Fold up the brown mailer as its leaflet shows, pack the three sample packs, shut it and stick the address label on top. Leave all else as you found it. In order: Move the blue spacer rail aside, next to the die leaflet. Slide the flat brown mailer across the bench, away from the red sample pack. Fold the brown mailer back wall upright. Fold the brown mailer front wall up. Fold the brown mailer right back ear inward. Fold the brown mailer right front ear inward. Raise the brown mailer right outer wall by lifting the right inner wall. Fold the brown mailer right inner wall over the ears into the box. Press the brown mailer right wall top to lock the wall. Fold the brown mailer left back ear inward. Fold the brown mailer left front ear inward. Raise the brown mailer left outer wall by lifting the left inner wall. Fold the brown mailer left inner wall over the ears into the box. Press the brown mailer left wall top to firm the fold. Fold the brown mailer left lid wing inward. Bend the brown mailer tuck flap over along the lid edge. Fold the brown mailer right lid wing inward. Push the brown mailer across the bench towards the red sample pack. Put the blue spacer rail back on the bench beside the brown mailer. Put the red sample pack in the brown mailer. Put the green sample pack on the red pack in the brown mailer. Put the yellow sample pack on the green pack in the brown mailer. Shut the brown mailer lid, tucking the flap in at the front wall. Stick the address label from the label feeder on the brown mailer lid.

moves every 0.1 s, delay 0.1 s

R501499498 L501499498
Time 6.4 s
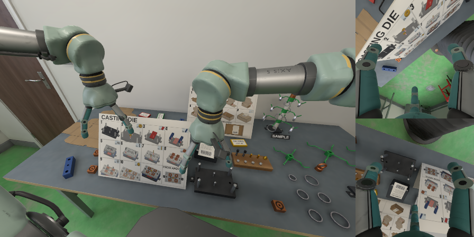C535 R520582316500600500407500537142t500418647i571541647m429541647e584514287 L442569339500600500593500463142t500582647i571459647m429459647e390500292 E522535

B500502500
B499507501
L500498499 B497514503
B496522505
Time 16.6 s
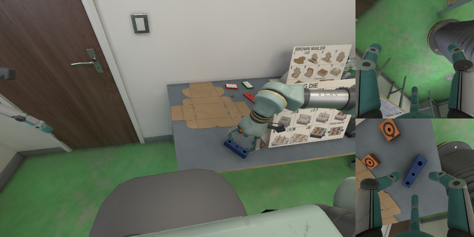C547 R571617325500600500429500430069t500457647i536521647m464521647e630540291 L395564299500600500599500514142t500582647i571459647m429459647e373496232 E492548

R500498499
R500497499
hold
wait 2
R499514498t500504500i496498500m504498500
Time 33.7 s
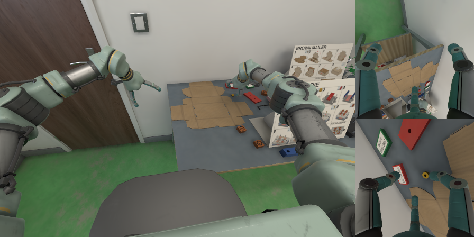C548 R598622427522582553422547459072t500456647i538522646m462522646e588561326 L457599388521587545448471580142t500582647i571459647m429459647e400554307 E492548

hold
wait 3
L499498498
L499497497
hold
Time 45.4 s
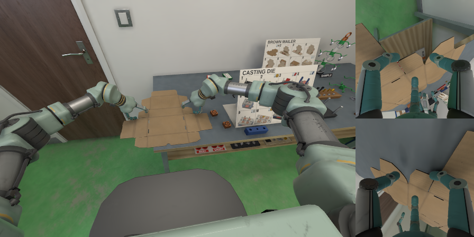C547 R519630394466587537472528408072t500456647i538522647m462522646e590563326 L443632385531587539461474588071t500544647i538478647m462478647e393572299 E492548

R487500512 L487499512 B488491500
R487500512 L487498511 B489491500
R487500512 L487498512 B489491500
R488500511 L488498511 B489491500
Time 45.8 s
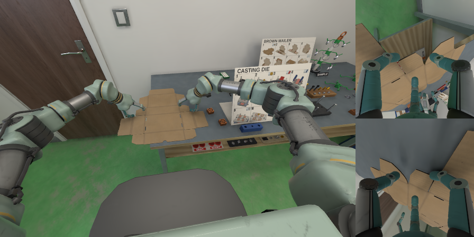C547 R514630399466587537472528408072t500456647i538522646m462522646e583563328 L438632389531587539461474588071t500544647i538478647m462478647e395572301 E492548

R489500510 L489498510 B489492500
R490500510i504502501 L490498509 B490493500
R490500509 L489499509 B491493500
R491500508 L490499508 B492494500
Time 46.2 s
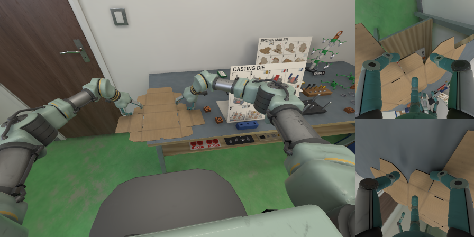C547 R510630403466587537472528408072t500456647i538522646m462522646e577564330 L434632393531587539461474588071t500544647i538478647m462478647e397571302 E492548

R491500508 L492499508 B493494500
R492500507 L493498507 B493495500
R493500506 L493498506 B494495500
R494501505i503502501 L494499504 B494496500
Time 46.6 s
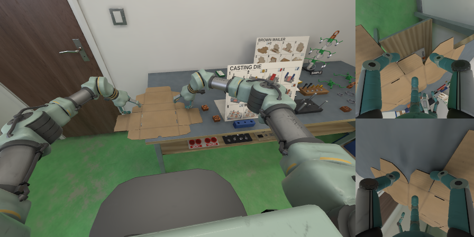C547 R507630406466587537472528408073t500456647i539522646m462522646e572564331 L431632396531587539461474588071t500544647i538478647m462478647e400571304 E492548

R494501504 L495499503 B495496500
R495501503 L496499503 B496497500
R496501502i503501501 L497498502 B497498500
R497501502 L498499502 B498498500
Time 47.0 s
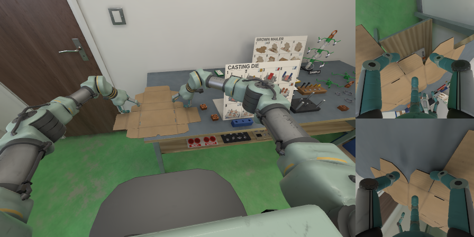C547 R505630408466587537472528408073t500456647i539522646m462522646e568565332 L429632398531587539461474588071t500544647i538478647m462478647e402571306 E492548

Ri502501501 L499499500
hold
R500501500 L500499499
hold
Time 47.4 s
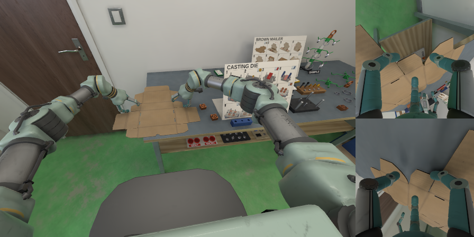C547 R505630409466587537472528408073t500456647i539523647m462522646e567565332 L429632399531587539461474588071t500544647i538478647m462478647e403571306 E492548

hold
Ri501500501
hold
hold
R502500486500498500500i501500501 L504498485
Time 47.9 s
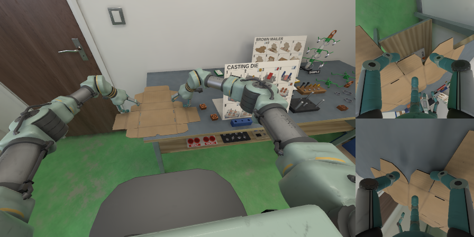C547 R505630409467587536472528408073t500456647i539523647m462522646e567565332 L429632399531587539461474588071t500544647i538478647m462478647e403571306 E492548

R505500473500496501500 L507498471500501499500
R507501462499494502500 L509498459
R508501458499494502500 L511498456499502499500
R511501461499494501500i503504501 L514498461
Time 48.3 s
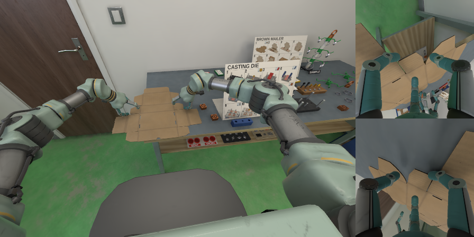C548 R506631400464587535476527407070t500456647i537519647m462522646e574564330 L431632390532587539461474589071t500544647i538478647m462478647e395571300 E492548

R515501466499494501500 L517499467499502499500
R518501471499494501500i504505501 L519499472
R519501472499494501500i505505500 L520499474500502500500
R519500472499494501500i506506500 L520498474500502500500
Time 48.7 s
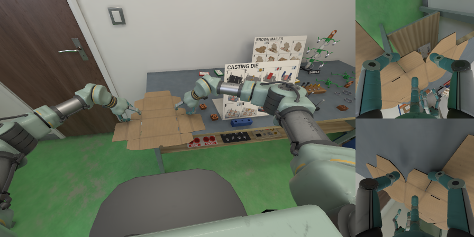C547 R510631390461587531482526405070t500456647i535520647m462522646e585564327 L436632380533587538463475589071t500544647i538478647m462478647e387572294 E492548

R519500472499495501500 L519498474
R519500472499495501500i507506501 L519498474
R518500473500495500500 L518499475500502500500
R513501480500496500500 L513499482
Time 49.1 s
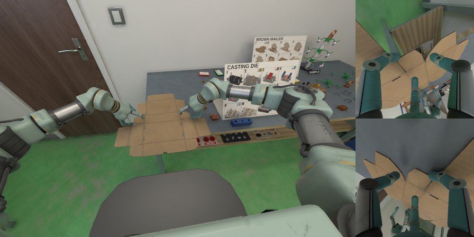C547 R516631381459586528487525404071t500456647i536521647m462522646e594564323 L442631371533587537464475590071t500544647i538478647m462478647e384572291 E492548

R508501488i507505500
hold
Ri508505500
hold
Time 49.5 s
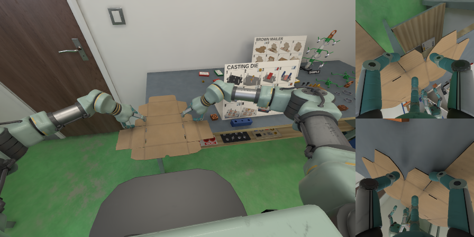C547 R518631378458586528490526404071t500456647i536522646m462522646e599563321 L444631368534587537466475590071t500544647i538479647m462478647e382572290 E492548

Ri508505501
Ri509505501 Li501499499
Ri509506501 L501499499
L502499499
Ri509506501
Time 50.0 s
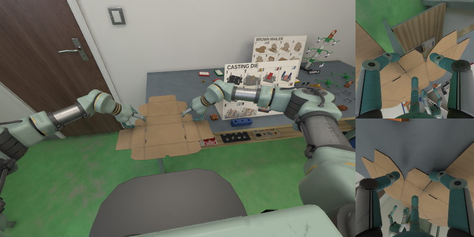C547 R518631378458586527490526404071t500456647i537522646m462522646e599563321 L444631368534587537466475591071t500544647i538478646m462478647e383572290 E492548

Ri509506501
Li500498501
Ri509506501
Ri510506501
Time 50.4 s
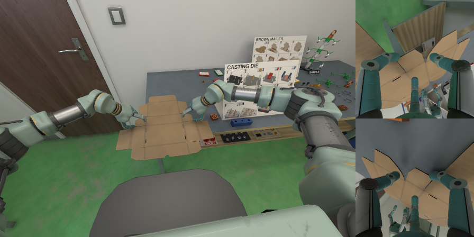C547 R518631378458586527490526404071t500456647i537522646m462522646e599563321 L445632368534587537466475591072t500544647i539478646m462478647e383572290 E492548

Li499498501
R502500500t500492500i518510500m492504501 L500498500t500495500i500499500m505502500
R504497503t500487500i524514499m488506501 L498495503
R505491504i526515498m490506500 L497489504t500495500m505502500
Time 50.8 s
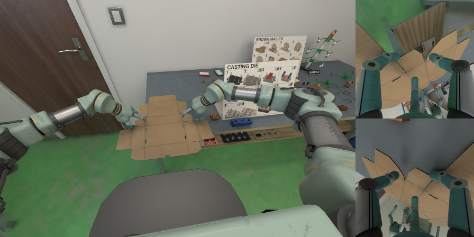C547 R518630378458586527490526404078t500452647i539523646m459524647e599563321 L445631368534587537466475591069t500542647i539478647m464479647e383572290 E492548

R505483503i525514497 L497479503t500495500m505503500
R498482494497506498500i522511497 L497476502503503498500t500497500i496503500m504503499
R485486479491516495500 L496481503507510496500t500488497i483510496m516509495
R472494465487525492500i494496501 L494490503511517493500t500498500i496503500m501501500
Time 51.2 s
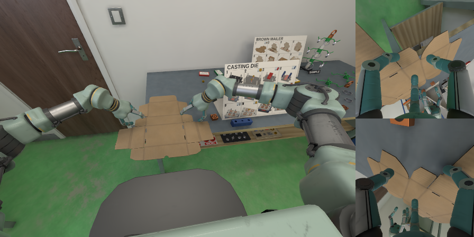C547 R518626378460587527487523404109t500443647i564537645m451529647e599561321 L443626369535586537467474591060t500536647i537479647m470482646e382570290 E492548

R465499458484530489500i486492502e458483521 L492495505513520492500i496502501
R464502456483532488500i485491502 L491496506514521491500
R465502456483533488500 L493496506515521491500
R467503456483533489500 L493496506515522491500
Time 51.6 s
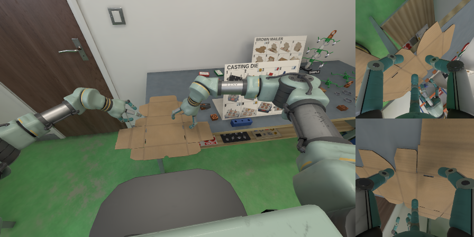C547 R508626365479596520457509410100t500443647i552530646m451529647e588556327 L442624372552576539485463592053t500534646i530482647m471483647e379573286 E492548

R467503456483533489500 L494496506515522491500
R470506460484530490500 L495495506515522491500
R475510467487524492500 L495495506515522491500
R484515477491517494500 L495496506515522491500
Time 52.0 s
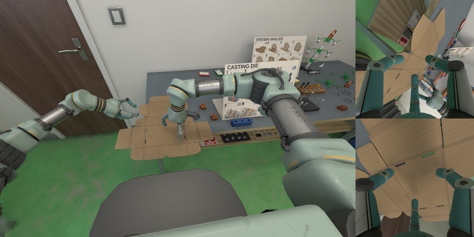C547 R498628350496600506428501431098t500443647i550529646m451529647e570554332 L440622374569563535503449586053t500534647i530483647m470483647e380578285 E492548

R492518488495509497500 L495497507515522491500
R498518495 L498499505513518493500
R501516498 L501504503
R501511499 L503509500
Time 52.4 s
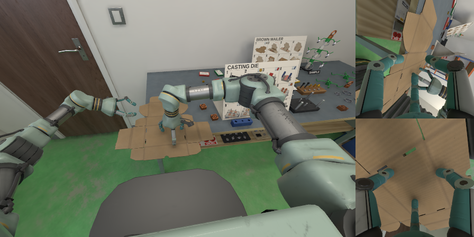C547 R495634346500600500420500439098t500443647i550529646m451529647e562559333 L439622376582551527516435575053t500534647i530483647m470483647e386582289 E492548

R501506499 L503513499
R501505499502500500500t500498500i496498501m503498501 L503512499
R502505498505500500500t500507500i485492500m513492500 L502508500
R502505498508500501500t500516499i475487497m523487497
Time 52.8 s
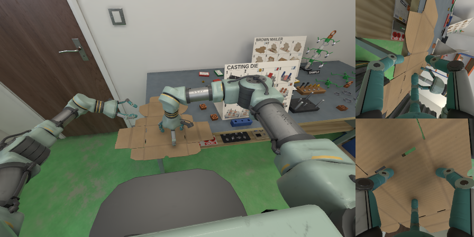C547 R494635346500600501420500440098t500442647i551528646m452528646e562560333 L439626377583550526517434573053t500534647i530483647m470483647e389584292 E492548

R503505497510500501500t500517499m523487497
R503504498511500501500t500509499i483491498m514492498
R502504499512499501500t500501500i491494500m499500501
R501504500511499502500t500496501i495496501m493504502
